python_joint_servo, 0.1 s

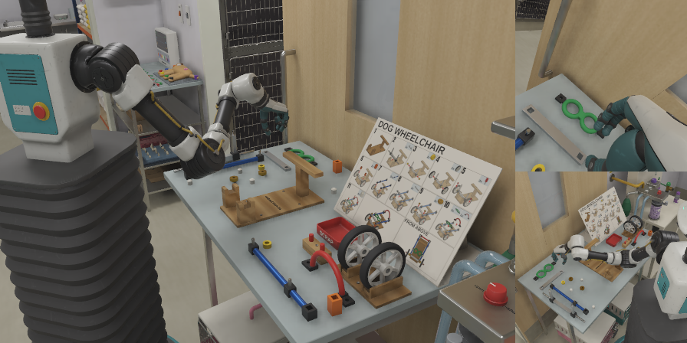R joints 15 30 102 8 -79 39, 512 -436 154, 13 0 -99, 82 -56 10, 35, tips 15 22 124, 24 71 125, 6 72 125, -10 41 66, -22 39 60. Torso joints 436. Base. Camera -1012 -903 734, 86 30 -42, 31 -95 -5
arm.servo_j([0.255, 0.523, 1.788, 0.138, -1.381, 0.681])
arm.gripper.move(0.035)
arm.move_thumb(0.015, 0.022, 0.124)
arm.move_index(0.024, 0.071, 0.125)
arm.move_middle(0.006, 0.072, 0.125)
arm.move_ring(-0.010, 0.041, 0.066)
arm.move_little(-0.022, 0.039, 0.060)
torso.move(0.436)
base.move(0.000, 0.000, 0.000)

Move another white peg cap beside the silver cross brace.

arm.servo_j([0.181, 0.735, 1.742, 0.320, -1.245, 0.746])
arm.move_little(-0.021, 0.039, 0.060)
